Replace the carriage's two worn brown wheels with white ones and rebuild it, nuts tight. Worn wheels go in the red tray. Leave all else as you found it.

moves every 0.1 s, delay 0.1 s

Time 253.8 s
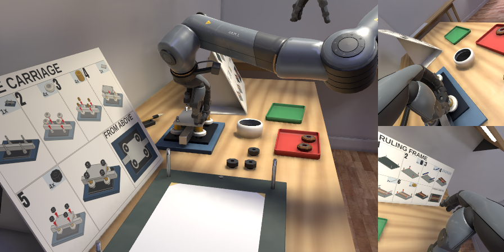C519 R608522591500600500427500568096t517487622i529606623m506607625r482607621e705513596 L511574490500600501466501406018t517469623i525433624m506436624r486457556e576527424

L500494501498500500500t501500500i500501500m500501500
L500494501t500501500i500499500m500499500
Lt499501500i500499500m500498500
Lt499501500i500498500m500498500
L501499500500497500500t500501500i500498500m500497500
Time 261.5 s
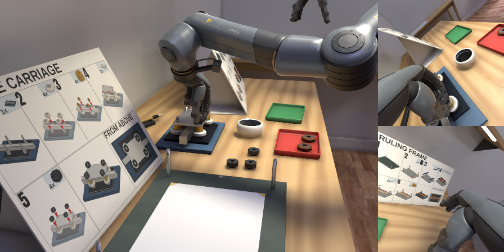C519 R608522591500600500427500568096t517487622i529606623m506607625r482607621e705513596 L511573490500600500468500405022t517473624i525433625m506435625r487460567e575526422

Lt502483495i499512497m500507497r500500497
L500500500500497500500t502476492i499515496m500511495
L502500500500481500500r500500497
L503500500500463501500t503477492i499515496m500511496r500500497
L503500500500456501500t506473490i499515495m500513495r500500497
L502500500500454500500t509469488i499516494m500515493r500500497e531519486
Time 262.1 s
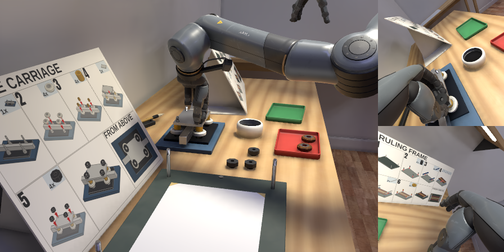C519 R608522591500600500427500568096t517487622i529606623m506607625r482607621e705513596 L512573490500600499495499400019t513471623i525436625m506435624r487459563e581528417

L502501501500454500500t510466486i499518493m500517492r500500497
L502501502500454501500t510467486
L503500502500454501500m500516493r500499497
L503500502500454501500e523526524
L503501503500454501500t507469487
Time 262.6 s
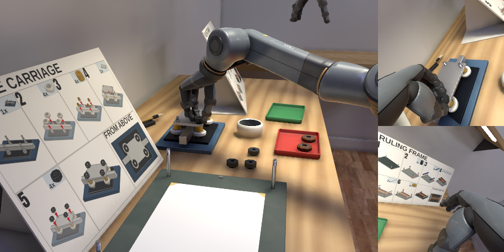C519 R607522591500600500427500568096t517487622i529606623m506607625r482607621e705513596 L511573490500600500579500439018t516470623i525434625m506436624r487459558e598542418

L502500504499454501500m500515493r500499499
L502500504499454500500
L501500503500457500500
L501500503500473501500t506470488m500514494r500499500
R501500501 L502500504
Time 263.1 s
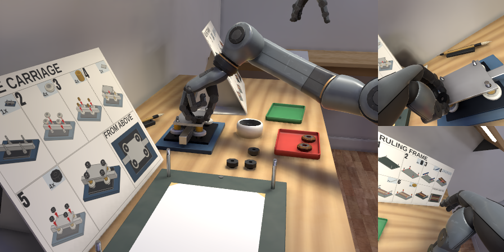C519 R608522591500600500427500568096t517487622i529606623m506607625r482607621e705512596 L511573490500600501599500516018t516470623i525434625m506436624r486458557e602549436

R500500500 L501500503499499500500
hold
R501500501 L501499503t505478493i499514496m500510496
L501497503t501492498i500505499m500504499
R500500500 L501495502500500500500t500501500i500499500m500499500
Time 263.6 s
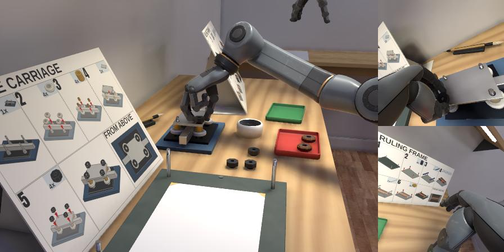C519 R608522591500600500427500568096t517487622i529606623m506607625r482607621e705513596 L512573490500600500598500519019t517471623i525434625m506436624r486457557e601549437

R500500500 L501495502t500501500i500499500
L501495502500500500500t500502499i500499499m500499499
Li500498499m500498499
Lt500505500i500496500m500496500r500501501
L501501500m500496500r500501505
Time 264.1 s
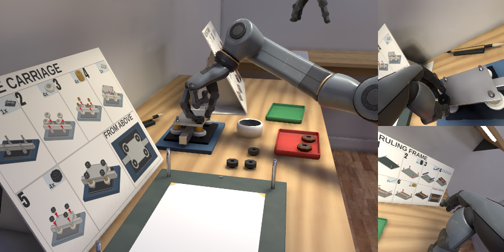C519 R608522591500600500427500568096t517487622i529606623m506607625r482607621e705513596 L512572490500600500598500520025t516473622i526431624m506432624r486457557e601549437

L500502500i500499500m500496500
Lm500499500r500501505
Lr500501505
hold
Lr500501503
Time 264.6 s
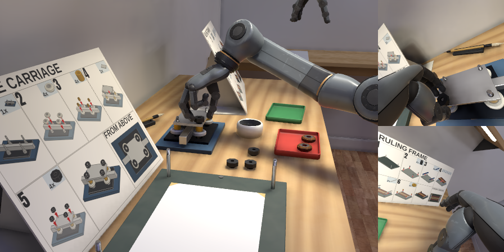C519 R608522591500600500427500568096t517487622i529606623m506607625r482607621e705513596 L512572490500600500598500519032t516477623i526429624m506429624r487459564e601549437

hold
hold
L500499499r500500501
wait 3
L499500500t501496500i500504500m500505500
hold
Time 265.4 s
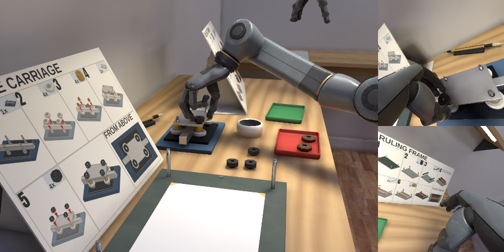C519 R608522591500600500427500568096t517487622i529606623m506607625r482607621e705513596 L512572490500600500598500520032t516477623i526429624m506429624r487460567e601549437

L499500500500501500500i500504500m500505500
Lt500497501i500504500m500505500
L500500500500502500500i500505500
L500501500500503500500t500500501i500499500m500499500
L501503500500505500500t501492498i500504499m500504498r500500499
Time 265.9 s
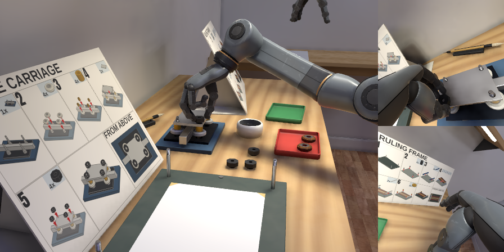C519 R608522591500600500427500568096t517487622i529606623m506607625r482607621e705513596 L511572490500600500598500518022t517473624i525434625m506435625r487460567e601549437

L501505500500508500500t502481494i499509497m500509496r500500497
L500505500500509499500t503474490i499514496m500513495
L500505500500509499500t502476491r500500497
L500505500500509499500t502475491i499515496m500513496r500500497
L500506500500509499500r500500497
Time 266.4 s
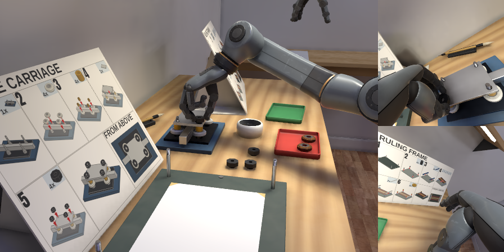C519 R608522591500600500427500568096t517487622i529606623m506607625r482607621e705513596 L511573490500600500600500504019t517471623i525434624m506436624r487460564e601549433

L501506500500509499500r500500497
L501507500500509499500
L501507500500509499500m500512495r500499497
L501507500500509499500
L501507500500509499500
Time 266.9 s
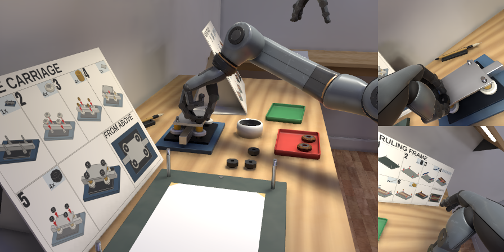C519 R608522591500600500427500568096t517487622i529606623m506607625r482607621e705513596 L511573490499600500599501486019t517471623i525435625m506437624r487459559e601548428

L501507500500510499500r500499498
L501507500500510499500
L501507500500509498500
L501507500500509498500
L501507500500509499500
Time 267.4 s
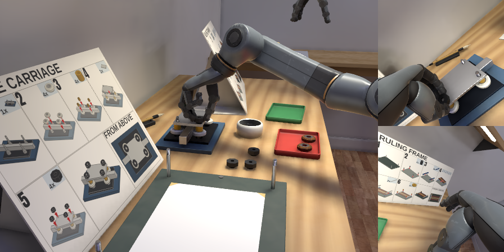C519 R608522591500600500427500568096t517487622i529606623m506607625r482607621e705513596 L511573490499600500595501470019t517471623i525435625m506437624r487458557e601546425

L501507500500509499500
L501507500500509499500
L501507499499509498500
L501507499499509498500
L501508499500509499500
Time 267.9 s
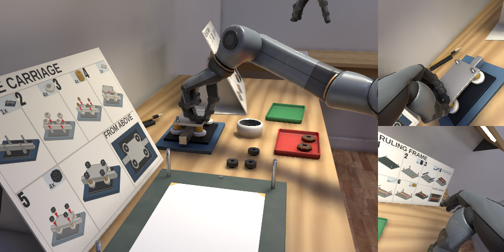C519 R608522591500600500427500568096t517487622i529606623m506607625r482607621e705513596 L511572490499600500588500453019t517471623i525435625m506437624r487458556e599544421

L501507499500509499500
L501507499499509499500
L501508499499509499500
L501507499500509498500
L501507499500510498500
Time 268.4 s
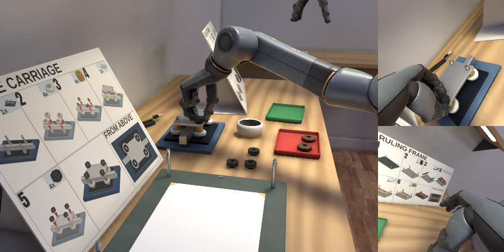C519 R608522591500600500427500568096t517487622i529606623m506607625r482607621e705513596 L511572490499600500580501440019t517471623i525435625m506437624r487458556e598542418

L501508499499510499500
L501508499499509499500
L501507499499509498500
L501508499500509498500
L501508498500509499500
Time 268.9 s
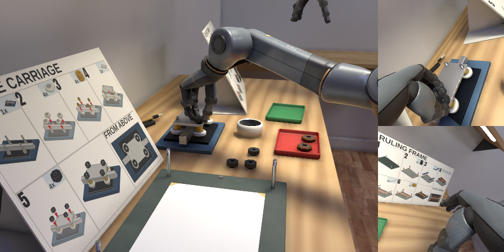C519 R608522591500600500427500568096t517487622i529606623m506607625r482607621e705513596 L511572490499600500568501427019t517471623i525435625m506437624r487458556e595539415

L501507498499509499500
L501508498499509499500
L500508498499509499500
L500507498499509498500
L500507498499509498500
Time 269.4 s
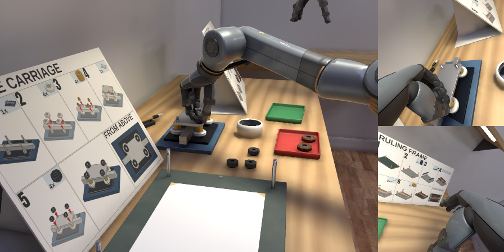C519 R608522591500600500427500568096t517487622i529606623m506607625r482607621e705513596 L511572490499600501554501416019t517471623i525435625m506437624r487458556e592536414

L500508498499509499500t504474491i499514495m500511496r500499500
L501508498499509499500
L501507498499509499500
L500507498499509499500
L500508498499509499500
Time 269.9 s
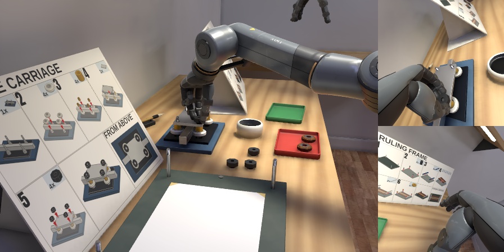C519 R608522591500600500427500568096t517487622i529606623m506607625r482607621e705513596 L511573490499600500538501407019t518471623i525435624m506437624r486457556e588533413

L501508498499510499500
L501507498499510498500
L501507498499509498500
L501508498499508499500t499475490i499516495
L502508498499506499500
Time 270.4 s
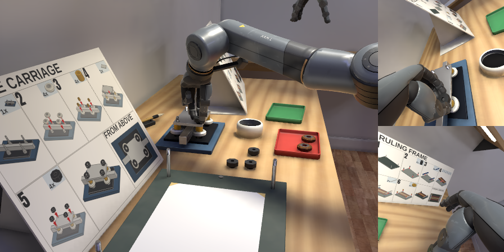C519 R608522591500600500427500568096t517487622i529606623m506607625r482607621e705513596 L511573490499600500522500402018t521471623i525434624m506438624r486457556e585531414

L502508498499504499500
L499501500500500500500
hold
hold
Lt497475491m500509497
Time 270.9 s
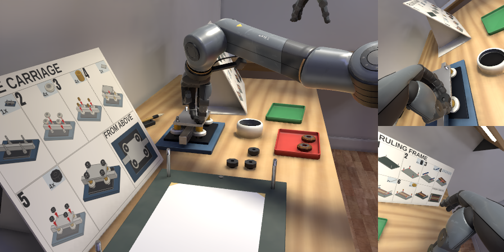C519 R608522591500600500427500568096t517487622i529606623m506607625r482607621e705513596 L511572490499600501520501402018t520471623i525434625m506438624r486457556e585531414

hold
hold
L499502499500505500500t498470488i499519494m500512495
L499502499500512500500t498469487m500512494
L499502500500512500500i498520493
L499502500500507499500m500513494
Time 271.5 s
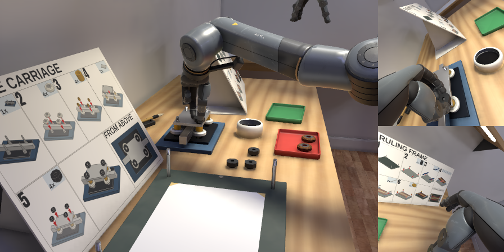C519 R608522591500600500427500568096t517487622i529606623m506607625r482607621e705513596 L511572490498600501508501400017t519470623i525433625m506438624r486457556e583530415

hold
hold
L500500500500500500500
hold
Lt503473489i498519494m500514493
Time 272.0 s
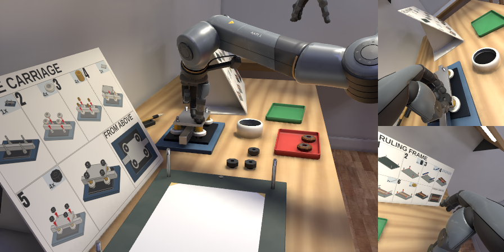C519 R608522591500600500427500568096t517487622i529606623m506607625r482607621e705513596 L511571490499600501507501400008t515463621i525438624m506440624r486457556e582529415

Lt506474489i499516495m500514493
hold
L500505500t505476490i499514495m500513493
L500506500t504490496i500505498m500503497r500502503
L501507500499500500500t502508501i501492500m500490500r500501505
Lt502518502i501486501m500484501r500503507
Lt502521502i501484501m500484501r500501506
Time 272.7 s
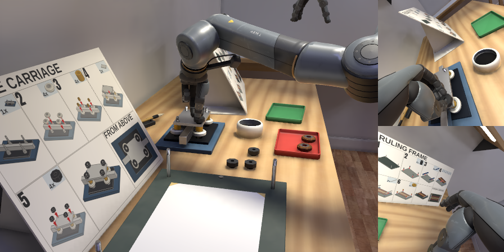C519 R608522591500600500427500568096t517487622i529606623m506607625r482607621e705513596 L510571490498600501506501400011t515465621i525437623m506436623r487458560e582529415

Lt502522503i501488501m500492501r500501505
Lt502522502i500497500r500500503
L499502499500500500500t501508501
L499499499t500498500
L500496500500501500500t499494500i500501500
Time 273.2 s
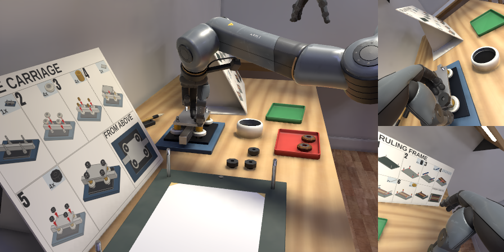C519 R608522591500600500427500568096t517487622i529606623m506607625r482607621e705513596 L511573490499600501506501400047t518488624i526424625m506425625r487460566e582529416

L505493498500502500500
L516489493500504500500
L528488486500507500500
L537491481500509499500t500499500
L543497479500510499500
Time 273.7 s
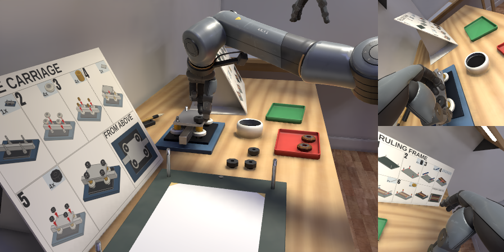C519 R607522591500600500427500568096t517487622i529606623m506607625r482607621e705513596 L517569487499600500500500400042t517483624i526424625m506425625r487460566e586528410

L544502478499510499500
L542507479499510499500
L538514481500510498500
L530521485500508498500
L518524491499506499500
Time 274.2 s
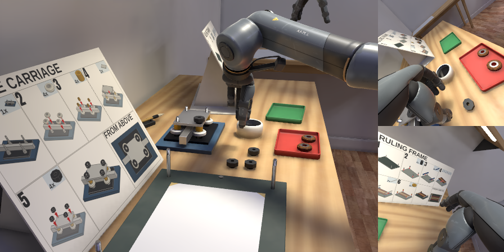C519 R608522591500600500427500568096t517487622i529606623m506607625r482607621e705513596 L539571475499600500481500402041t517482624i526424625m506425625r487460566e600528397

L509520496499505499500
L503511499
L500503500500501500500
hold
hold
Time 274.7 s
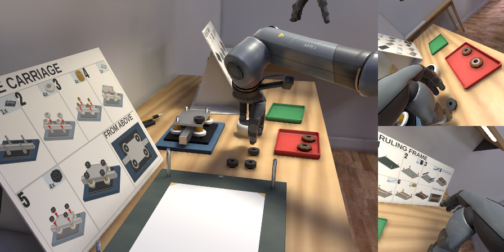C519 R608522591500600500427500568096t517487622i529606623m506607625r482607621e705513596 L544579473500600499474499403041t517482624i526424625m506425625r487460566e604528395

L501511499t500497500i500503500m500503500
L501522499t501492499i500504500m500505499r500500499
L501522499t500498500i500502500m500503500r500500501
L500516499t500492499i500504500m500505499r500500499
L500509500t500501500i500501500m500499500r500500501
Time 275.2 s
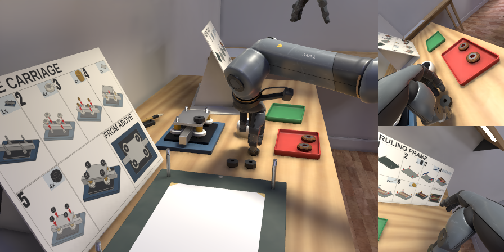C519 R608522591500600500427500568096t517487622i529606623m506607625r482607621e705513596 L544586472500600499474499403032t517477623i526428625m506428625r487460566e605530396

L500503500i500499500
Li500499500
Li500499500
Lt500499500i500503500m500503500
Lt500496500i500505500m500505500
